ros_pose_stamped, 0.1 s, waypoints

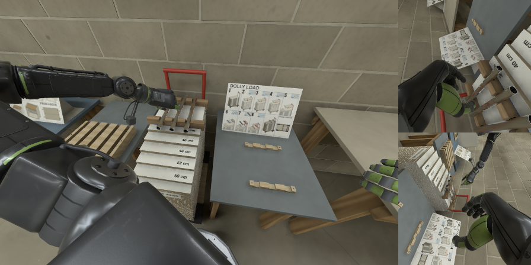R 383 -163 385, 64 45 -63, -45 88 17, 57, tips 15 11 124, 21 83 125, 3 82 126, -12 82 122, -28 84 110. L 391 465 275, 52 37 -77, -59 81 -1, 29, tips 16 -16 124, 15 -77 125, 6 -44 74, -10 -40 66, -22 -39 59. Base. Head 39 46. Camera 83 51 633, 54 44 -72, 63 -78 0
right_pose: {position: {x: 0.3826, y: -0.1634, z: 0.3852}, orientation: {x: -0.174, y: 0.886, z: 0.175, w: 0.394}}
right_gripper: {position: 0.0567}
right_thumb: {thumb_x: 0.0155, thumb_y: 0.0107, thumb_z: 0.1243}
right_index: {index_x: 0.0213, index_y: 0.0827, index_z: 0.1254}
right_middle: {middle_x: 0.0034, middle_y: 0.0820, middle_z: 0.1258}
right_ring: {ring_x: -0.0124, ring_y: 0.0824, ring_z: 0.1218}
right_little: {little_x: -0.0276, little_y: 0.0844, little_z: 0.1095}
left_pose: {position: {x: 0.3913, y: 0.4652, z: 0.2747}, orientation: {x: -0.290, y: 0.895, z: 0.102, w: 0.324}}
left_gripper: {position: 0.0293}
left_thumb: {thumb_x: 0.0155, thumb_y: -0.0162, thumb_z: 0.1239}
left_index: {index_x: 0.0153, index_y: -0.0774, index_z: 0.1254}
left_middle: {middle_x: 0.0058, middle_y: -0.0437, middle_z: 0.0741}
left_ring: {ring_x: -0.0100, ring_y: -0.0404, ring_z: 0.0662}
left_little: {little_x: -0.0216, little_y: -0.0395, little_z: 0.0590}
base: {forward: 0.0000, left: 0.0000, turn_left: 0.000}
head: {pan: 0.680, tilt: 0.799}

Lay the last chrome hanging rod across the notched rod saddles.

right_pose: {position: {x: 0.3832, y: -0.1636, z: 0.3849}, orientation: {x: -0.175, y: 0.886, z: 0.171, w: 0.394}}
right_gripper: {position: 0.0563}
right_thumb: {thumb_x: 0.0156, thumb_y: 0.0102, thumb_z: 0.1245}
right_middle: {middle_x: 0.0034, middle_y: 0.0822, middle_z: 0.1258}
right_ring: {ring_x: -0.0123, ring_y: 0.0826, ring_z: 0.1218}
right_little: {little_x: -0.0271, little_y: 0.0838, little_z: 0.1095}
left_pose: {position: {x: 0.3928, y: 0.4664, z: 0.2747}, orientation: {x: -0.289, y: 0.897, z: 0.099, w: 0.320}}
left_gripper: {position: 0.0303}
left_thumb: {thumb_x: 0.0156, thumb_y: -0.0163, thumb_z: 0.1239}
left_index: {index_x: 0.0154, index_y: -0.0780, index_z: 0.1253}
left_middle: {middle_x: 0.0060, middle_y: -0.0434, middle_z: 0.0727}
left_ring: {ring_x: -0.0100, ring_y: -0.0404, ring_z: 0.0659}
left_little: {little_x: -0.0217, little_y: -0.0396, little_z: 0.0591}
base: {forward: -0.0001, left: 0.0001, turn_left: 0.001}
head: {pan: 0.673, tilt: 0.799}
